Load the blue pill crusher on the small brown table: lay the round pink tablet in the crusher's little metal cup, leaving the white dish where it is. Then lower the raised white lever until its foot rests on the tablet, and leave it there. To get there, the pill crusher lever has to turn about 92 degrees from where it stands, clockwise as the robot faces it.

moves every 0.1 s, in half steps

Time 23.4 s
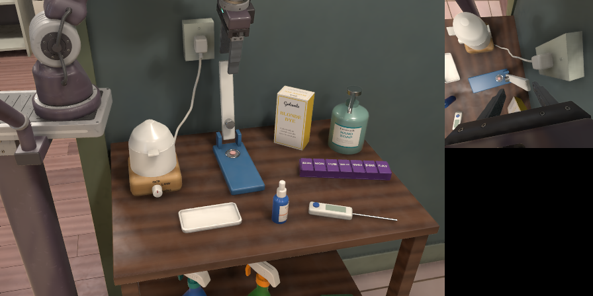C534 R503612508493597525477474594068e466506470

R496522508
R497540512
R496554515
R495566516
R494574519
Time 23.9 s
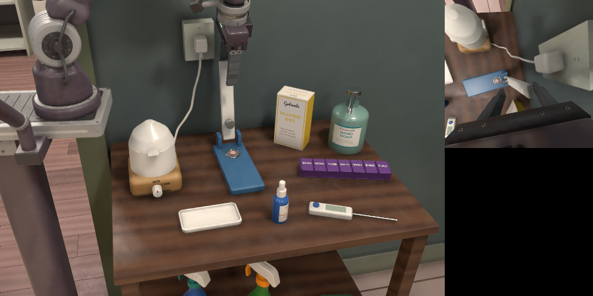C534 R502623511493597525477474594068e472511474

R494576519
R496574518
R496564515
R497552512504500499500
R499542506514500502500
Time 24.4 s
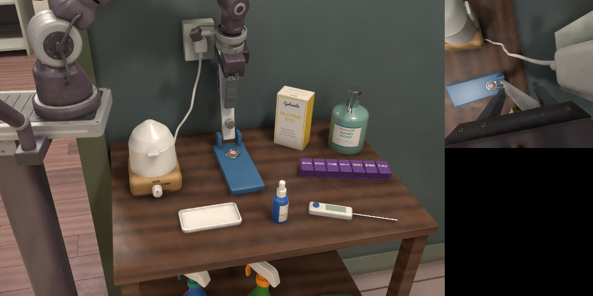C534 R501640515493596526477474594068e480522481

R500532500525500506500
R500524497533500510500
R499524498538500511500
R499520498542500513500
R497518500545500513500
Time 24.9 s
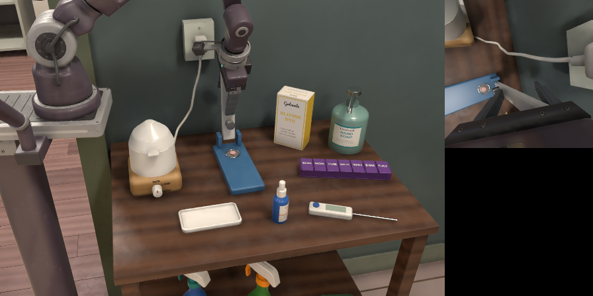C534 R501641515490588546479453586078e491527462

R497516500542498513500
R496516501537498512500
R495518506
hold
R494520512522498509500
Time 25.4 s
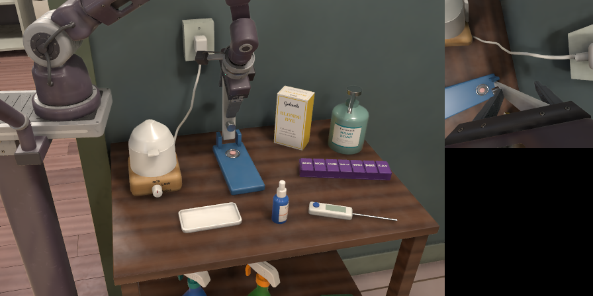C534 R502640513488582556480443580079e495532449

hold
hold
R495520506526498511510
R497520500533498510500
R499522488542498513500
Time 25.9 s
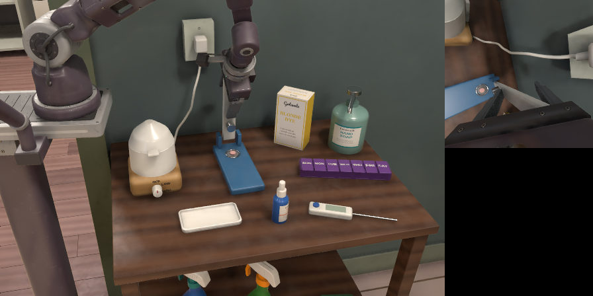C534 R502640511487580559481439577079e496534444

R502522479548498514500
R507522467548500514500
R511524452541500511486
R514534442
R516544435
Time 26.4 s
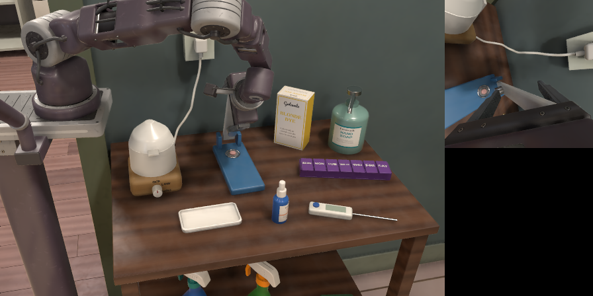C534 R504642502481560578485420558093e497554416

R515554434
R514562439
R513566448
R512566456
R507556470
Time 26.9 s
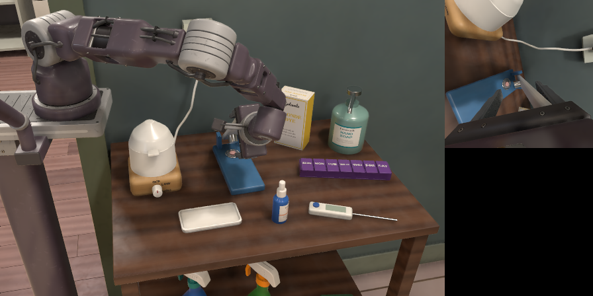C534 R508652487481557580486418556083e494566406

R505542484
R501528494501498502507
hold
hold
hold
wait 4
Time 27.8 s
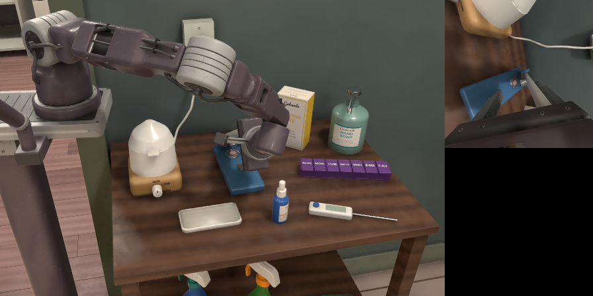C534 R509657484481557580486418555082e493570404

hold
hold
R500500503500500500510
R500492500
R501484494496500498500
R505480484488502497500
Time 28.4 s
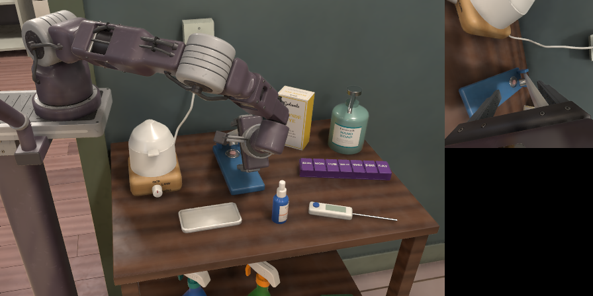C534 R509655483481558580486418556092e493568404

R511476472477504492500
R515470464470506487491
R515466461465506484500
R514466462462506483500
R512468466462506483500
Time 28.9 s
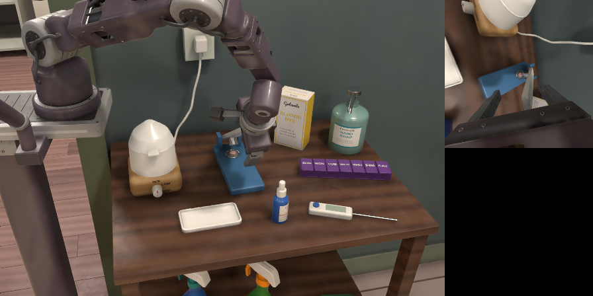C534 R512648475492578563481437575092e491544412

R511470469462506483500
R511470472464504482500
R509472473464504482500
R508472477463504481500
R508474481463502481500
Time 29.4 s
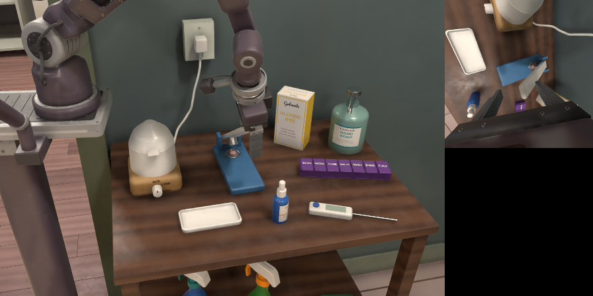C534 R515641468508593535477467592083e485522434

R508474484463502481500
R506478485463502481500
R503480488461502482500
R503484490461500482500
R502486493463500481500
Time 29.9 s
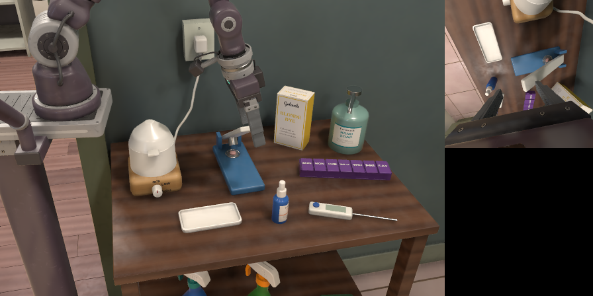C534 R516635464524597505476501597083e476513468

R502490493463498481500
R503500490468498484500
R505512486476498488500
R506530478485500494500
R509550468
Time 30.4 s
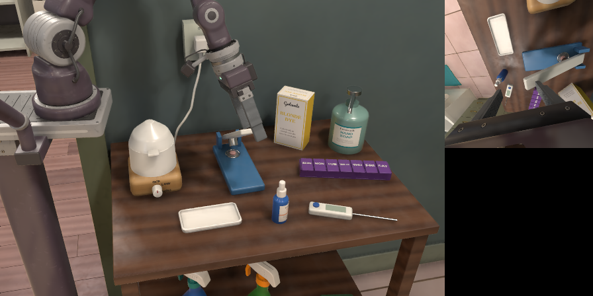C534 R517635462536592485476525594084e470519492

R511564464
R511570464
R509566468
R508560474
R506552478
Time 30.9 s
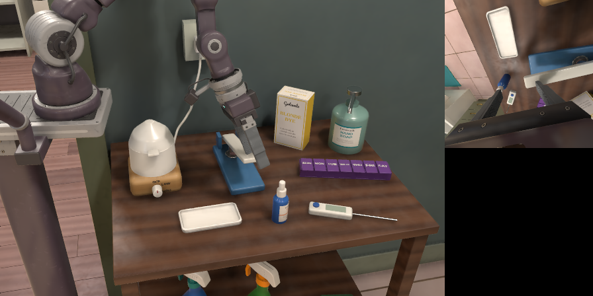C534 R518648456536592485476525594084e483530489

R504544482
R504536485
R502530486
R502522489
hold
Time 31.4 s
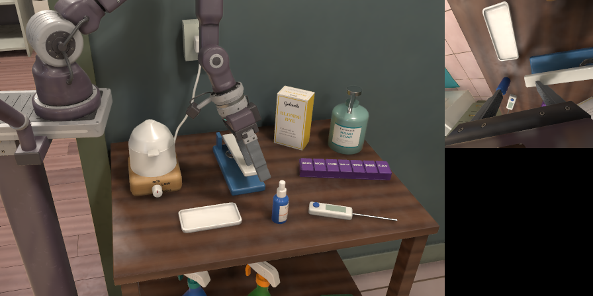C534 R519654454536592485476524594084e487535488

hold
hold
R502502489493502500505
R502486489
R501460492
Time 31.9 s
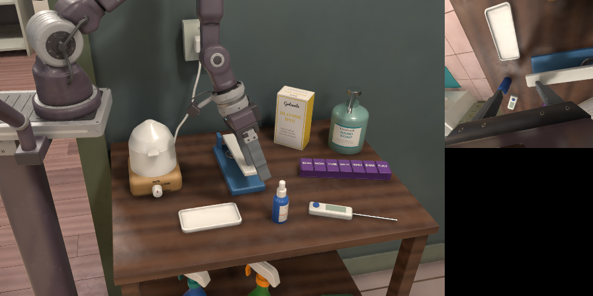C534 R519652453535592484476525594083e486534488

R499432498
R492418503
R488418504
R488438504
R490460503500500500500
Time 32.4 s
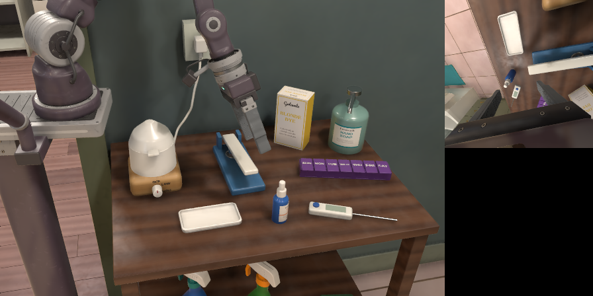C534 R517635454536592483477527594089e473519487

R494482502
hold
hold
hold
hold
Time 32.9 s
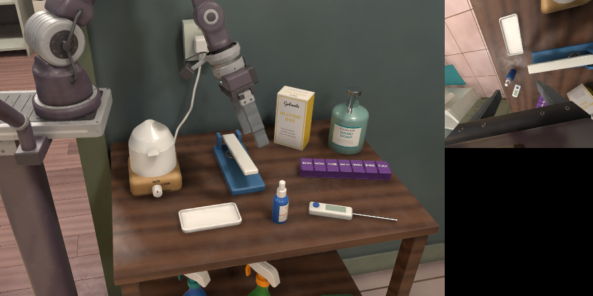C534 R517632454536592483477527594089e471517487

hold
hold
hold
hold
hold
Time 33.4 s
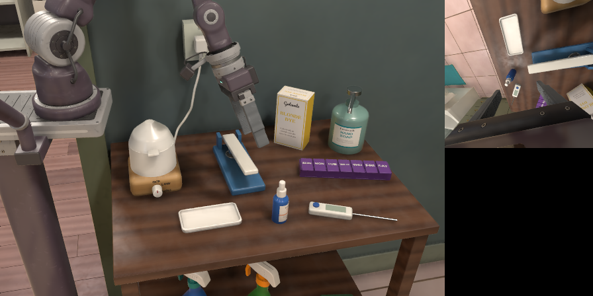C534 R517632454536592483477527593089e471517487

hold
hold
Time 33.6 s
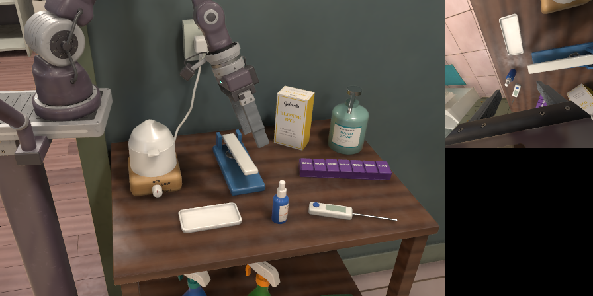C534 R517632454536592483477527593089e471517487

hold
hold
hold
hold
hold
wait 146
done
